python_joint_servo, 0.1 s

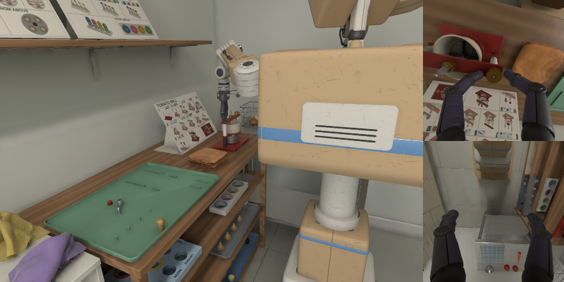R joints 141 -10 -100 90 -68 49 106, 284 14 329, 0 0 -100, 0 100 0, 126, tips 0 -74 146, 0 74 147. L joints -66 142 20 44 -60 50 112, 447 578 175, 0 1 -100, -97 -23 0, 37, tips 0 27 146, 0 -26 146. Torso joints 545. Base. Camera -770 -8 518, 83 46 -33, 47 -88 -5
right.servo_j([2.455, -0.181, -1.743, 1.577, -1.181, 0.848, 1.857])
right.gripper.move(0.126)
right.move_thumb(0.000, -0.074, 0.146)
right.move_index(0.000, 0.074, 0.147)
left.servo_j([-1.149, 2.486, 0.346, 0.765, -1.046, 0.881, 1.958])
left.gripper.move(0.037)
left.move_thumb(0.000, 0.027, 0.146)
left.move_index(0.000, -0.026, 0.146)
torso.move(0.545)
base.move(0.000, 0.000, 0.000)

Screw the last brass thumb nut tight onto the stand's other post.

left.servo_j([-1.156, 2.488, 0.337, 0.749, -1.039, 0.904, 2.076])
left.move_thumb(0.000, 0.028, 0.146)
left.move_index(0.000, -0.027, 0.146)
